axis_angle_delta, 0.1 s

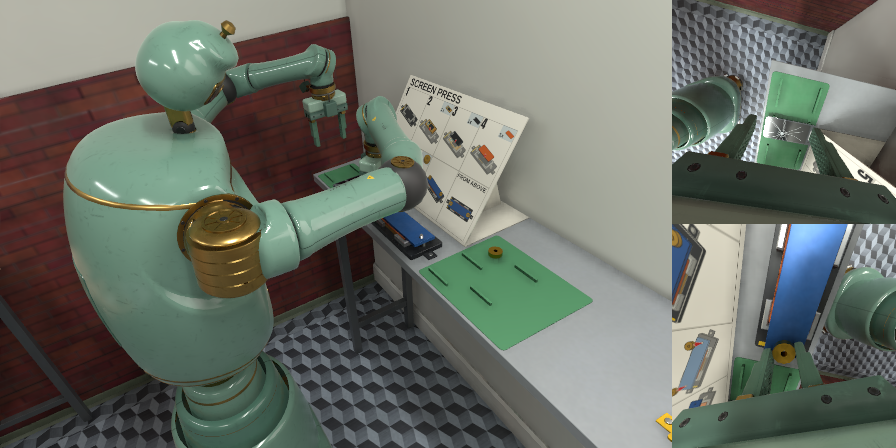R 512 75 60, -1 1 -100, -89 -46 0, 29. L 498 327 137, 0 0 -100, 100 -1 0, 71. Base. Camera 54 -760 646, 30 77 -57, 89 -44 -13

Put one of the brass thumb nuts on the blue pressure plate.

right position: 0.1 0.1 0.1; rotation: 0.00 0.00 -1.00 29.5; gripper: 1.9
left position: 0.0 0.0 0.0
base: 0.0 0.0 0.0
